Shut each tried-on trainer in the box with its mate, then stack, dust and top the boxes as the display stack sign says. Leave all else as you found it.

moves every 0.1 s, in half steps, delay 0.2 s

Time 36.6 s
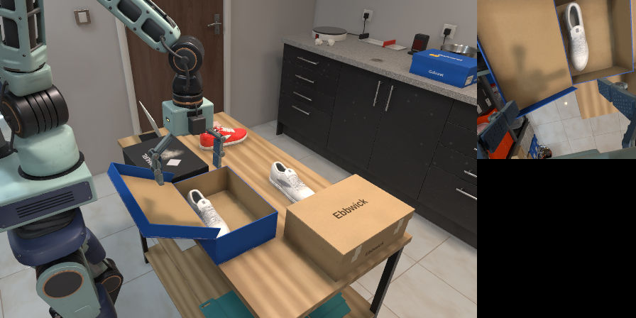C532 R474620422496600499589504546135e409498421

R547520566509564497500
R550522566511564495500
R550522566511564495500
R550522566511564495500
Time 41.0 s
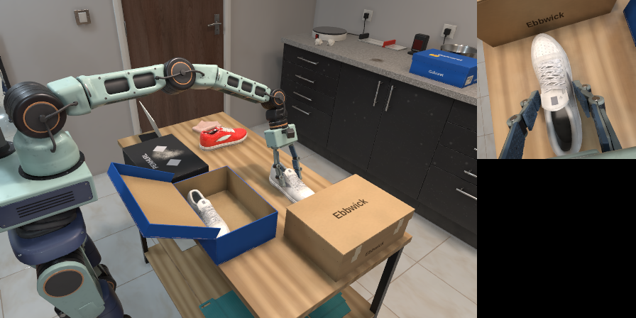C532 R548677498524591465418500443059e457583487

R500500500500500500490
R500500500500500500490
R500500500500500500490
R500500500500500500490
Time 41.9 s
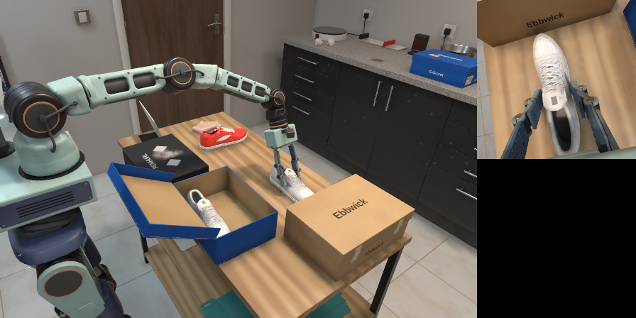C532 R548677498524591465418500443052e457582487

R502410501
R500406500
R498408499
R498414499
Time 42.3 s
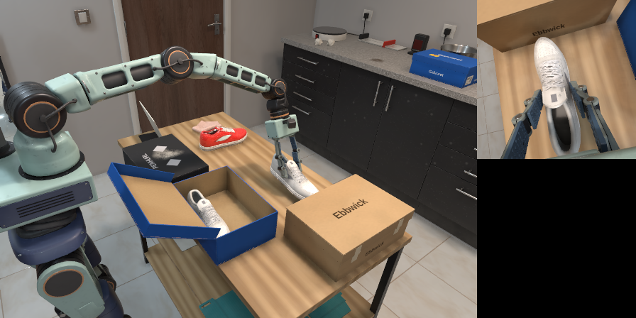C532 R548663498524591466418500443052e455570487

R498432499
R500454500
R500476500
hold
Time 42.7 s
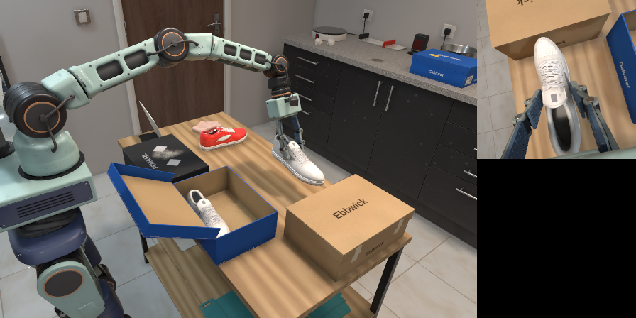C532 R548646498524591465418500443052e454562487

R500498500
hold
B498500500
B490500500
B476499500
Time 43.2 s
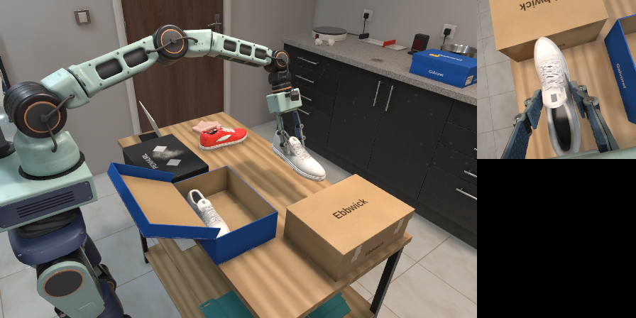C532 R548645498524591465418500443052e453561486

B463498500
B458498500
B464498500
B479499500
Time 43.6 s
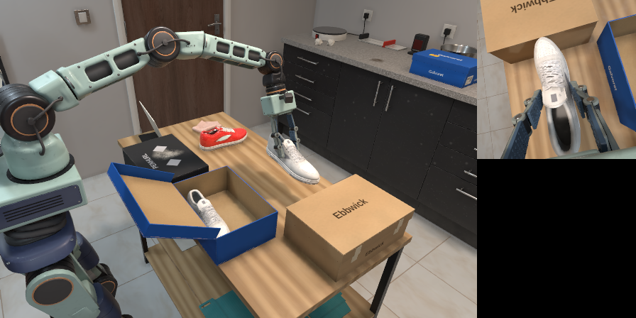C532 R539645491524591465418500443052e442561478

hold
hold
hold
hold
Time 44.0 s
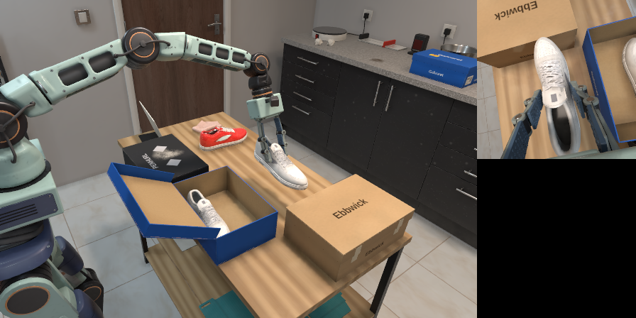C532 R532645486524591465418500443052e438561475

hold
hold
hold
R495498497
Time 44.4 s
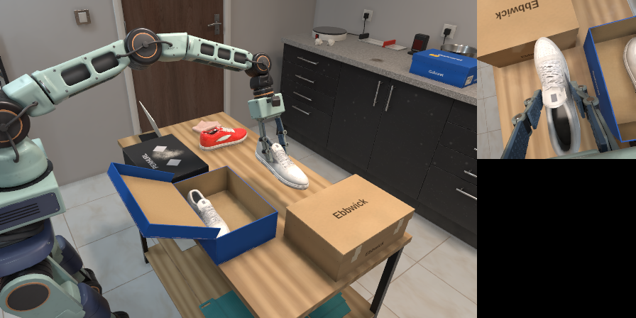C532 R533645487524591465418500443052e438561475

R471498485
R444496469500502500500
R423494460
R417494455500504500500
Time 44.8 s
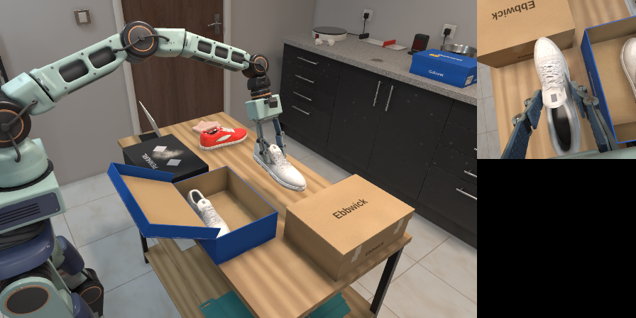C532 R525645482524591466417500444052e433552477

R415498454
R415498454
R418498453497504501500
R421498456
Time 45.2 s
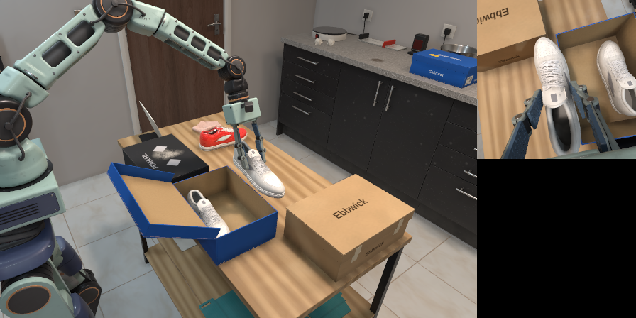C532 R509645473524591466417501444052e420535477

R439498465
R458498476498502503500
R479498488
R493500495499502502500
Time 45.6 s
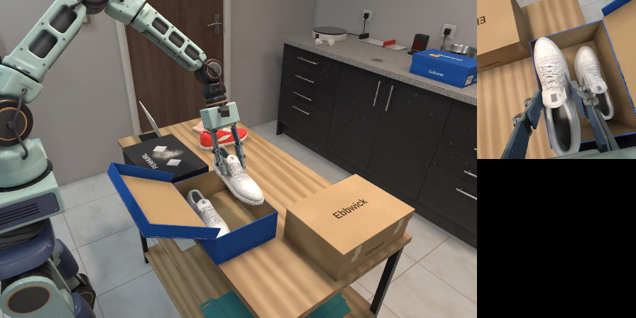C532 R495644466524591465416501446052e411526476

hold
hold
R503528502
R505558503
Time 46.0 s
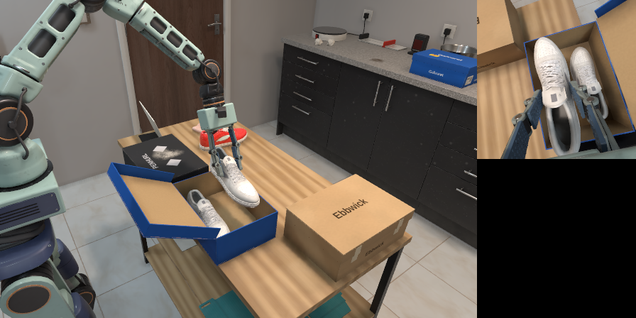C532 R495645465522591464416500446052e411526476

R503574502
R501572503
R500572500
R500572500
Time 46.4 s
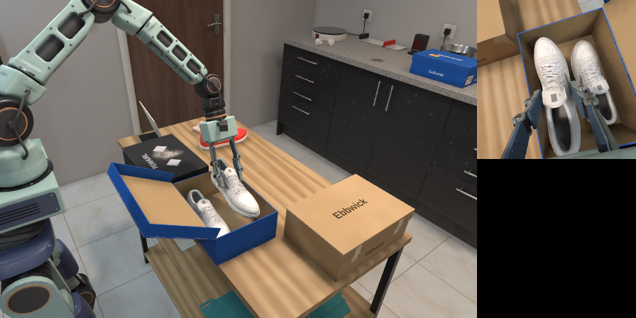C532 R495659466522591464416499446052e416535481

R500560500
R499544502
R499534502
R500528500500500500511
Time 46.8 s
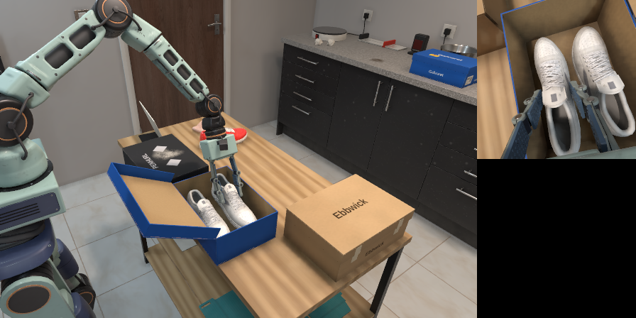C532 R495673466522591464416500446052e420544484

R500516500
hold
hold
hold
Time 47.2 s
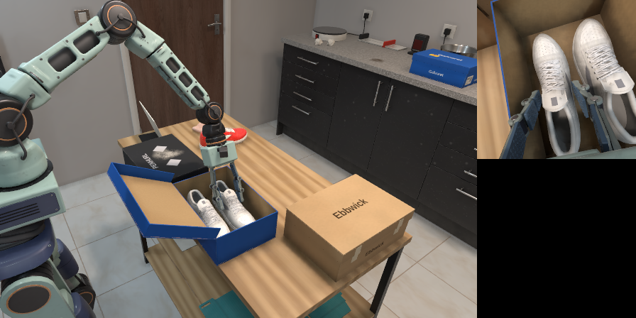C532 R495676466522591464416500447063e421547485

R500500500
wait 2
R500462500
R500422500
R498400499
R496400492502500501505
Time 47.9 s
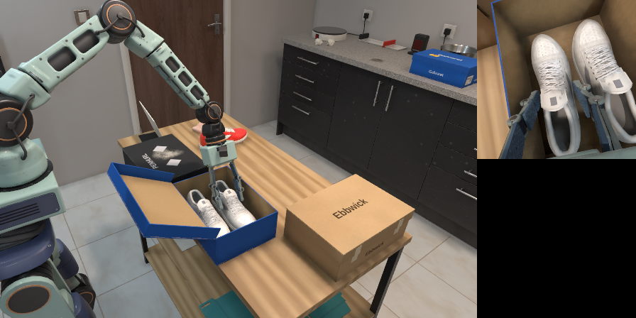C532 R495671466523591464416500446063e419541483

R486402478502500504500
R474410460502502508500
R459428440504502512500
R448448423506502516500
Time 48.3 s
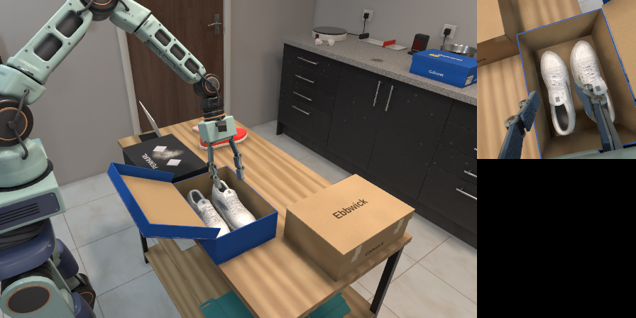C532 R492647461520592466416499446068e412525475

R442460414508504517500
R441466413508504517500
R439470412506502519500
R437470411508502520500
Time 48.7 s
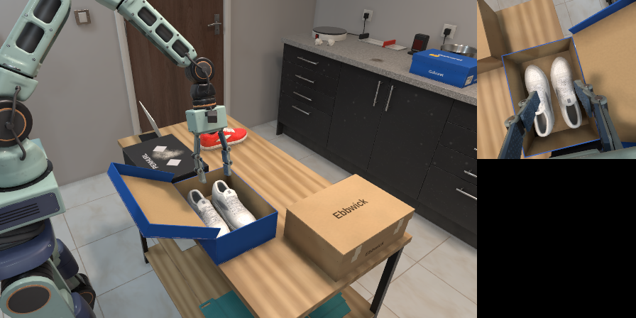C532 R482638446511595471415493447068e408512459

R439468412508504520500
R439468412506504519500
R439468412506502519500
R437468411506502519500
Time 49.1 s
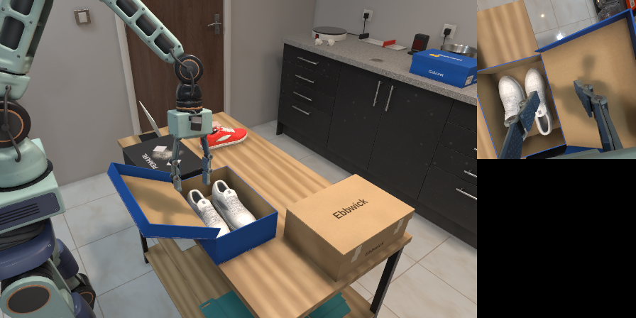C532 R466630425495597477416484448068e404504444

R439470412506502519500
R442470414506502519500
R453476431504502515500
R466482450502502511500
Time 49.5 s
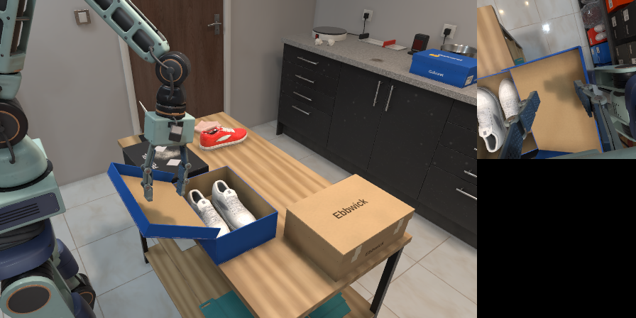C532 R453623406482597484418476448068e400500432

R481490475
hold
hold
hold
